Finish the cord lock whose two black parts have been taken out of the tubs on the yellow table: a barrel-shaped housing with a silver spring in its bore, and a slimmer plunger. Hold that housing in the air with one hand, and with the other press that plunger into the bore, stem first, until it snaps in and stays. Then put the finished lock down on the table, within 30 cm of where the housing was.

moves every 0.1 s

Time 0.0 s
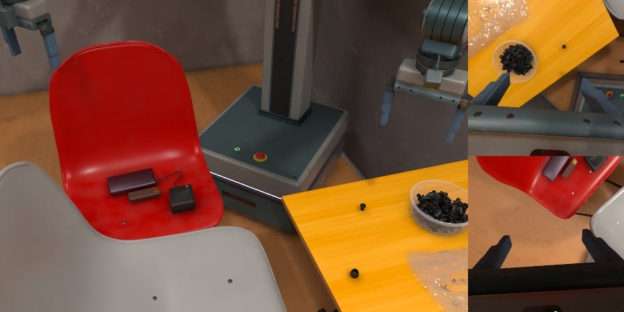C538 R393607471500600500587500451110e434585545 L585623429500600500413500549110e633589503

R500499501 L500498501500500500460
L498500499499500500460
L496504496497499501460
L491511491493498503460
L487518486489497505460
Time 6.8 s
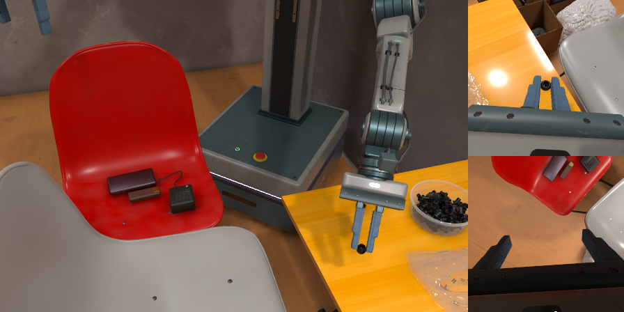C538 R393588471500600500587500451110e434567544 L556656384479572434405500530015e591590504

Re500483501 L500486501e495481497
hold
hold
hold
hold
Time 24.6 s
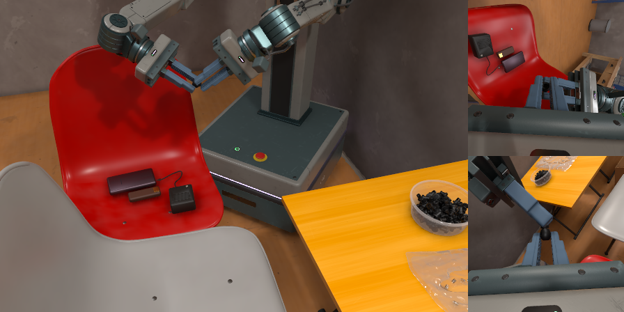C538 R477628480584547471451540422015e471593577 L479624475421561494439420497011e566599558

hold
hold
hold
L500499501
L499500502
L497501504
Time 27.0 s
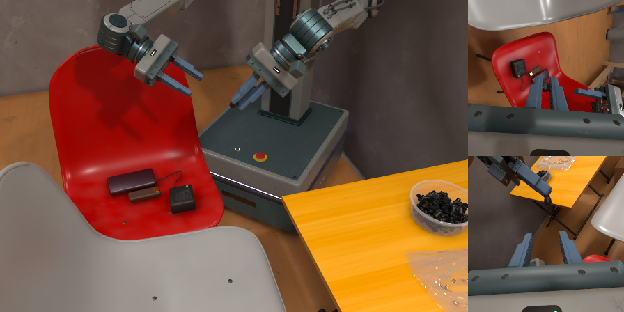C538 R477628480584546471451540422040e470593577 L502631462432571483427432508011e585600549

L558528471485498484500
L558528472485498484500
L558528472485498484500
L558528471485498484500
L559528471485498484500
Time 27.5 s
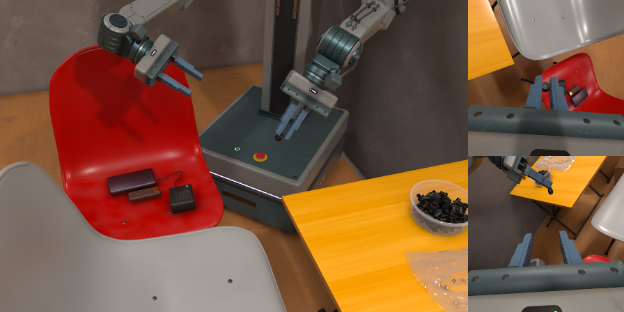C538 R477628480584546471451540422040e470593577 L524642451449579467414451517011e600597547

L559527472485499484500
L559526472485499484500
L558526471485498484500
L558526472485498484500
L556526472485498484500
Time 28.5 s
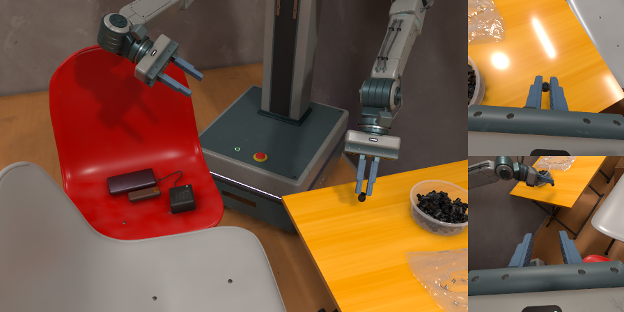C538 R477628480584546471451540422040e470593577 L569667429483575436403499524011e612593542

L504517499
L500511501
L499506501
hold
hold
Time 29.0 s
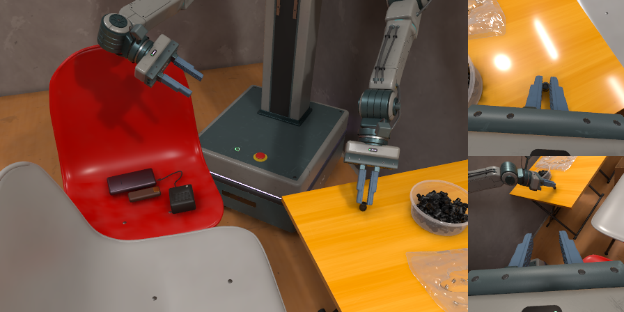C538 R477628480584546471451540422040e470593577 L570672429484574435403500524011e610594541

hold
hold
L500499501500500500529
hold
hold
hold
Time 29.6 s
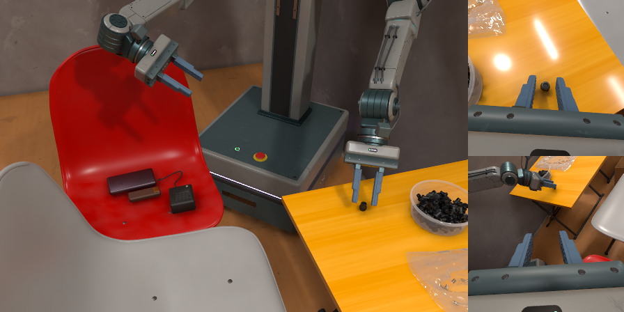C538 R477628480584546471451540422040e470593577 L570672429484574435403500524030e610594541

hold
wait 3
L501494503500500500530
L501489506
L501479512
L500469517
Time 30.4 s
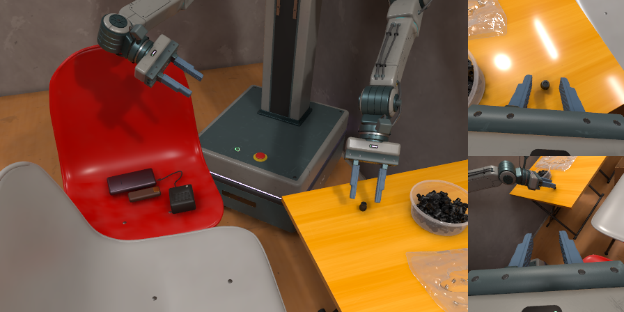C538 R477628480584546471451540422040e470593577 L570669430484574435403500524052e612594543

L499459521
L497454522
L497459519
L497469515
R500499501 L498482509
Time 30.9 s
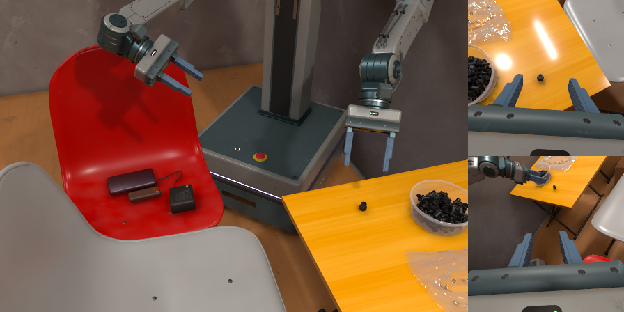C538 R477628480584546471451540422040e470593577 L569654438485575435403500523070e621591551

hold
hold
hold
hold
hold
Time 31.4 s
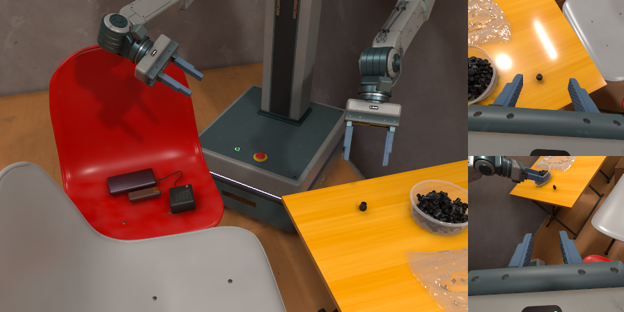C538 R477628480584546471451540422040e471593577 L569652439484574435403500523070e622590551

hold
hold
hold
hold
hold
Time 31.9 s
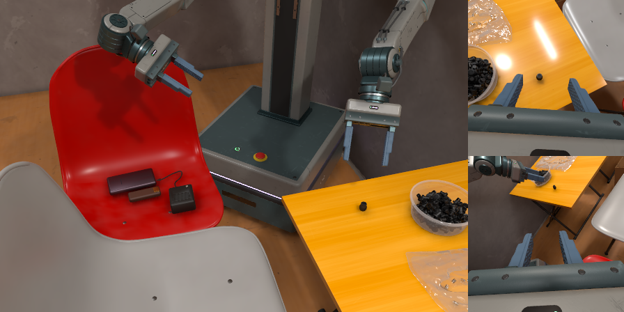C538 R477628480584546471451540422040e471593577 L569652439484574435403500524070e622590551

done
